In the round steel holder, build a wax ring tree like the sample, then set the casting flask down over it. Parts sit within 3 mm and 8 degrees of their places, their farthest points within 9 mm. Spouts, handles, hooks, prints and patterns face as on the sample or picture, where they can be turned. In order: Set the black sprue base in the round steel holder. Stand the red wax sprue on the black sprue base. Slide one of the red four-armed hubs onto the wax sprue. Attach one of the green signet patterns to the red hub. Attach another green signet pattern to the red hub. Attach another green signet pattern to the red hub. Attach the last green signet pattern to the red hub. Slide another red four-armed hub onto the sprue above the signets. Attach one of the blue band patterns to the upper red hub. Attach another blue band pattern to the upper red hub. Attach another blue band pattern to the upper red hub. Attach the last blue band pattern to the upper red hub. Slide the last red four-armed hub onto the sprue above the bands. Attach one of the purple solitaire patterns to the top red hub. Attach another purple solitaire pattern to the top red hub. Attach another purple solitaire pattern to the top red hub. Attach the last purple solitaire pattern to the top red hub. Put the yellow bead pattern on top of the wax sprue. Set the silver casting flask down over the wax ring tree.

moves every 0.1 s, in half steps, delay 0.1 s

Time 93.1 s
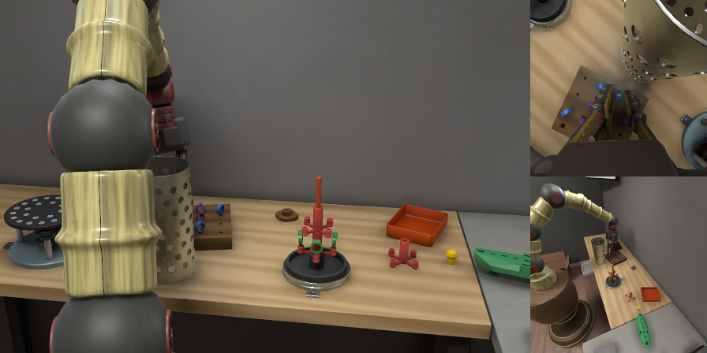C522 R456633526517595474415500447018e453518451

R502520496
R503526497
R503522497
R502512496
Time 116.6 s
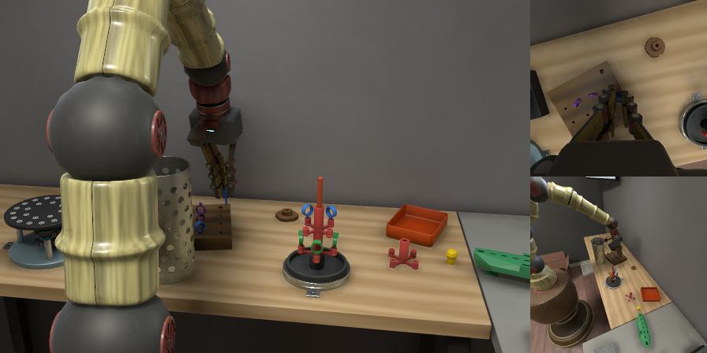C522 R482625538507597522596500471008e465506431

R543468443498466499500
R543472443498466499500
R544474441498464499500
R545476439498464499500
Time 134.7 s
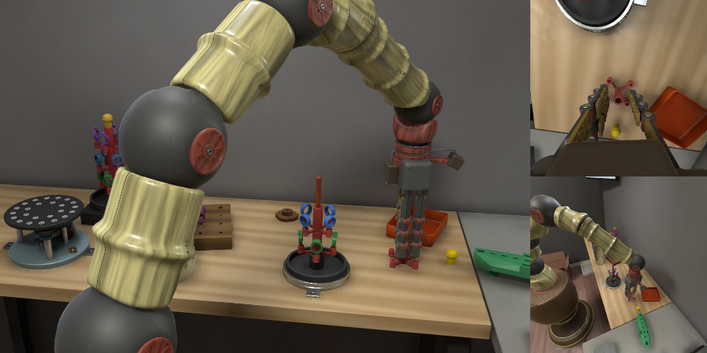C522 R567643508500600500495500600035e506523439

hold
hold
R499496497
hold
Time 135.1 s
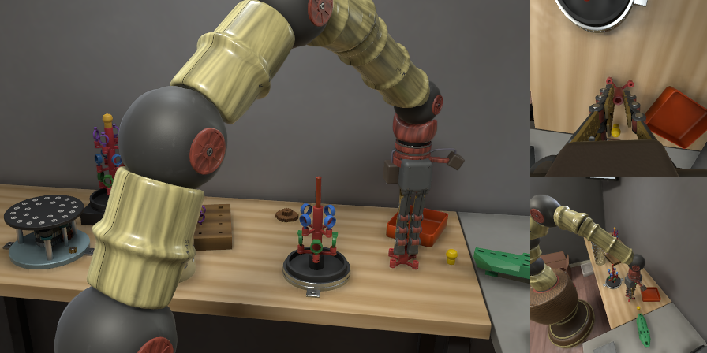C522 R566643508500600500495500600016e505523439

hold
R499496497500500500493
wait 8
R497494497
hold
hold
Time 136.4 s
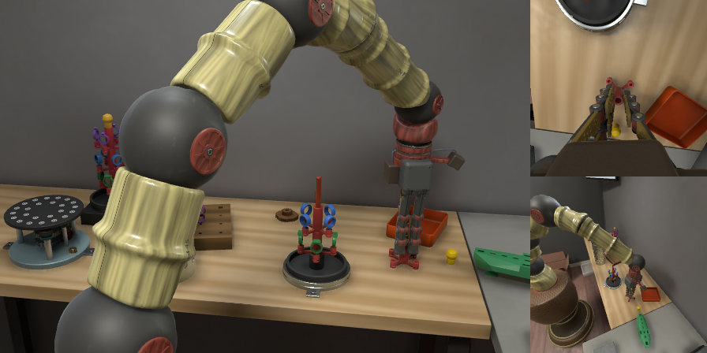C522 R567643508500600499495501600016e505522439

hold
R495476498
R489450495503504499500
R475426493503514499500
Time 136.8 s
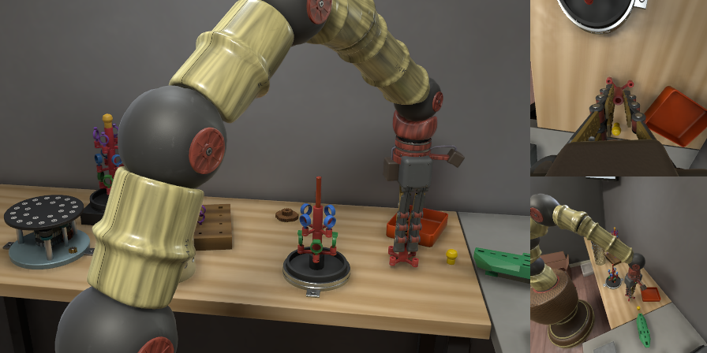C522 R566638508500600500496500600016e503520437

R459416488500526500500
R450406489497532501500
R449402491499534502500
R449402491499536502500
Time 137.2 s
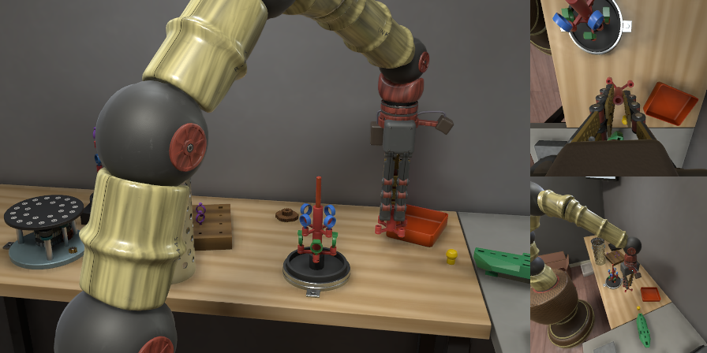C522 R556619506501600500518499598016e494511429

R448402490499536502500
R446402489499536502500
R440406487499536502500
R430414484499536502500
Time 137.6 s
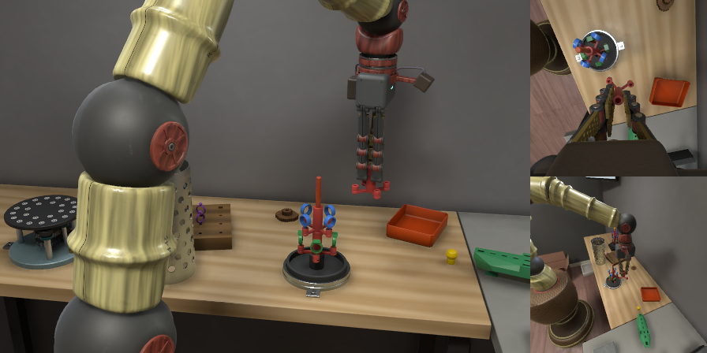C522 R545599504501600500544499590016e484504421

R422424478499536502500
R421442476499532502500
R428460475499528502500
R445482480499520502500
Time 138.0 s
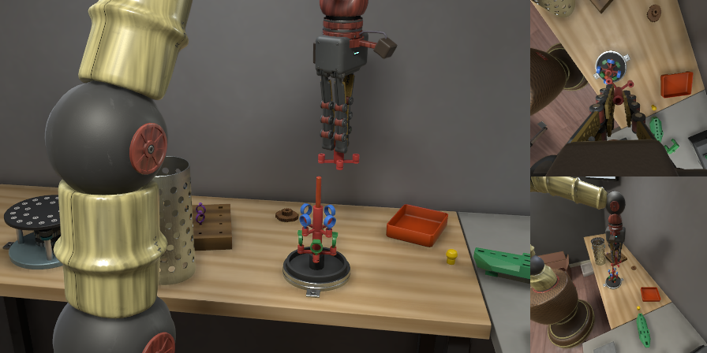C522 R528586499501600500564499577016e474499411

R462498487499512502500
R479504493
hold
hold
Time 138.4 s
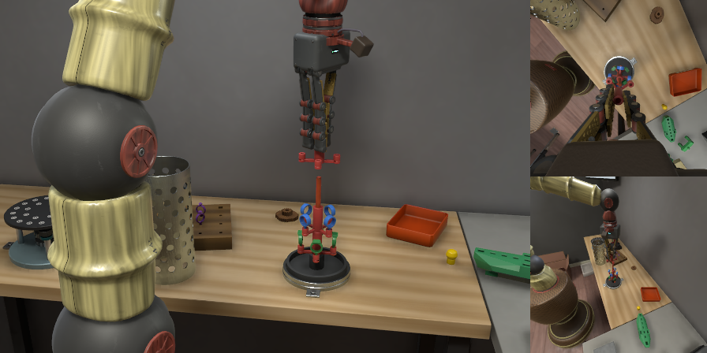C522 R523586498500600500568500573016e472498409

hold
R499504502
R500514504
R500522504
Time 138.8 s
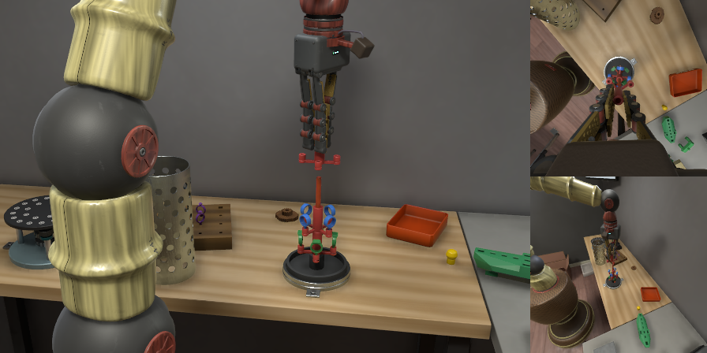C522 R524588499500600500568500573016e472498410

R498522499
R497520497
R497514497
R499510497
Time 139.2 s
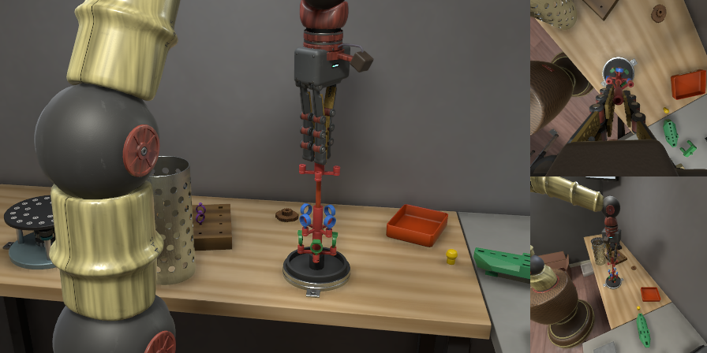C522 R524593499500600500568500573016e473499411

R498508499
R498508499
R497508497
R497506497
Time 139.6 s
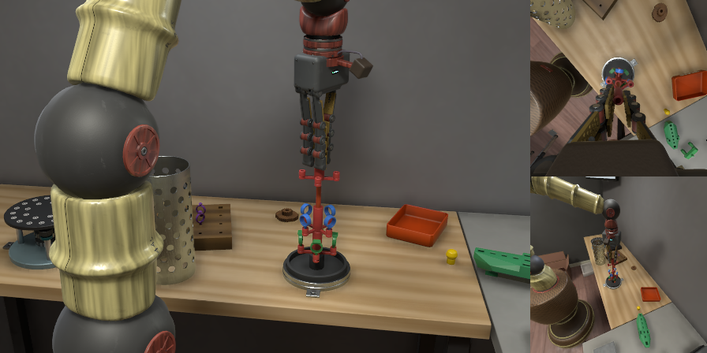C522 R524595499500600500568500573016e473499411

hold
R499500497
hold
R499502497
R499516497
R498532495
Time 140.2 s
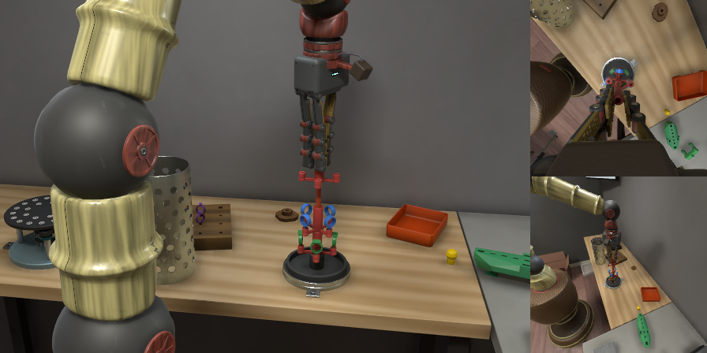C522 R524596499500600500568500573016e473499412

R500544496
R500546496
R499538497
R499528497
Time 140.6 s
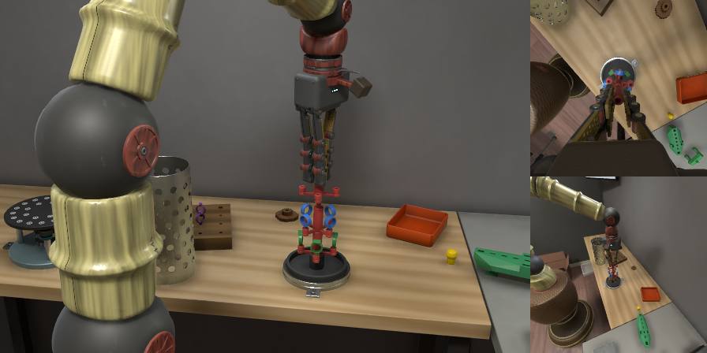C522 R524605499500600500568500573016e475501414

R498520495
R498518495
hold
hold
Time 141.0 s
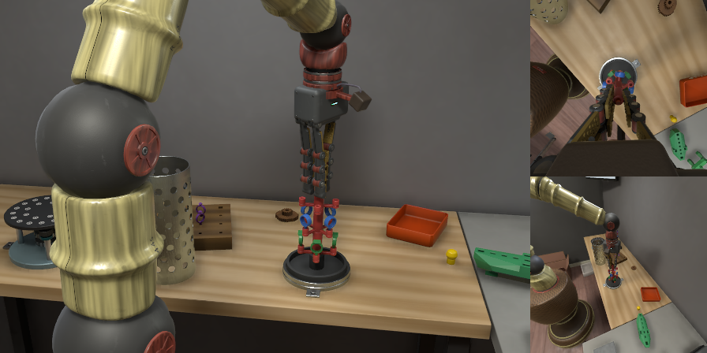C522 R524608499500600500568500573016e475501414

R499502497500500500514
R499498497
hold
hold
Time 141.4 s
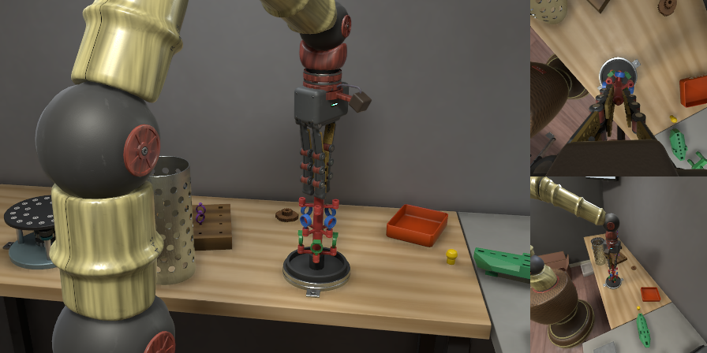C522 R524609499500600500568500573020e475501414

hold
hold
hold
hold
R499478497
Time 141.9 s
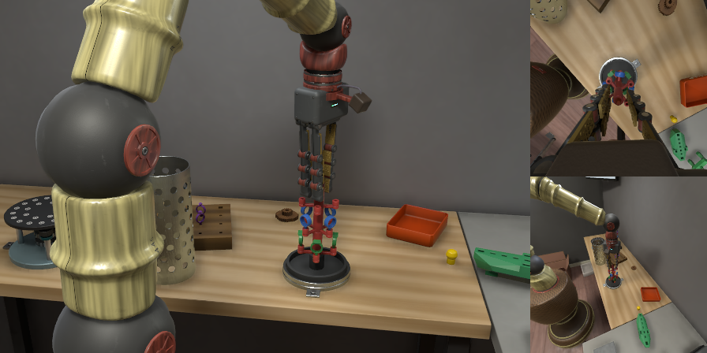C522 R524609499500600500568500573030e475501414

R496462500
R483466508
R468484518
R452500533503496503500
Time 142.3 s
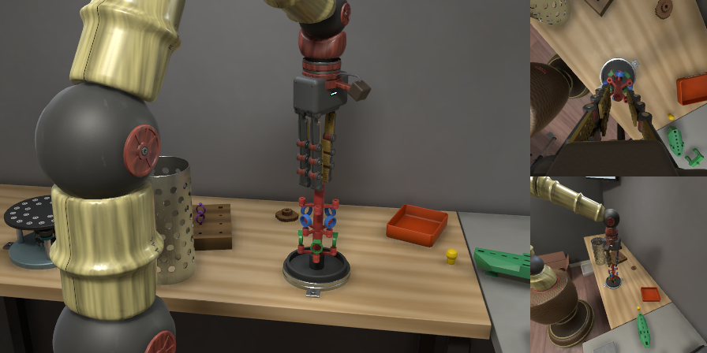C522 R522603500500600500568500573030e473500414

R439512543506490507488
R430522550508486508500
R424526554508486508500
R422528557509486510500
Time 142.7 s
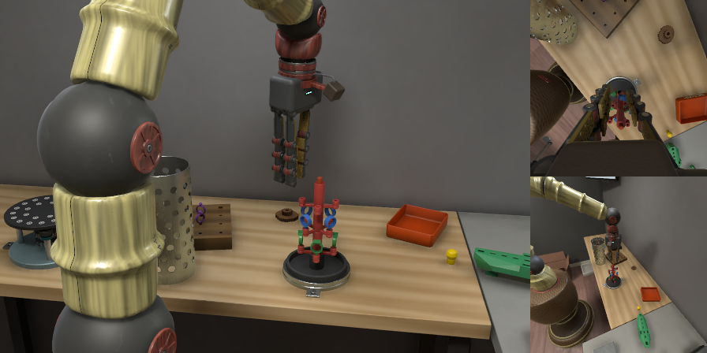C522 R509607511496600503562500578030e472502419

R424530558510484513500
R426534557510484513500
R426534557508484512500
R426534559508484512500
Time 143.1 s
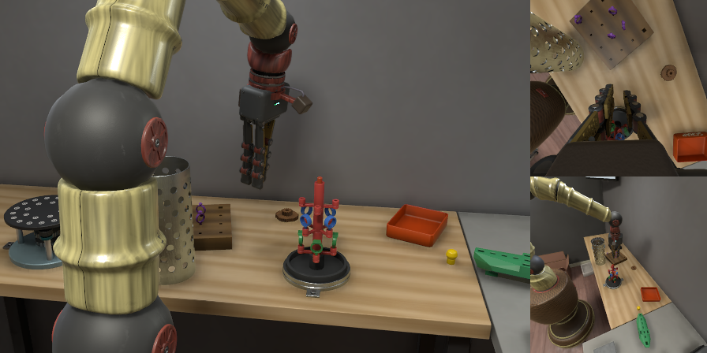C522 R492614524487599507553500585018e471505428

R427536560508484512500
R428536558508484512500
R429536556508484512500
R435534552508486512500
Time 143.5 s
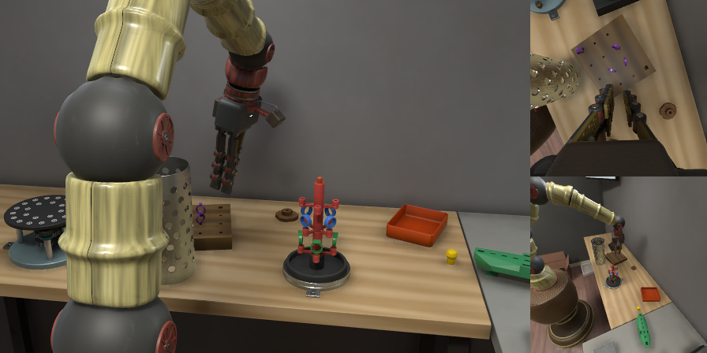C522 R477623537478597509542501591018e470511439

R446532544507488510500
R464530528506492507500
R481528513503496503500
R494516504
